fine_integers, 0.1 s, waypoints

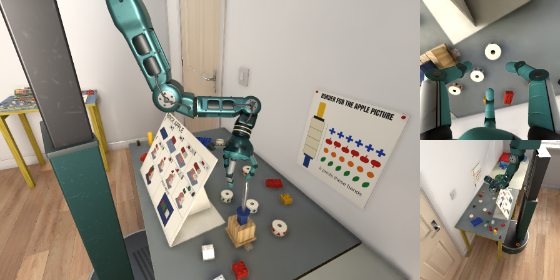R 309 -257 852, 0 0 -100, 92 40 0, 70, tips 0 -46 153, 36 21 153, -36 21 153. Base. Camera -137 -653 1304, 56 69 -47, 78 -62 2
30904,-25673,85230,-17196,-26268,46,6956,0,-4636,15287,3602,2080,15289,-3575,2064,15289,0,0,0

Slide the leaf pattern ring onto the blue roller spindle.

29655,-24033,81230,-17651,-25962,38,6337,0,-4213,15288,3470,2061,15274,-3437,2042,15273,-1,0,4
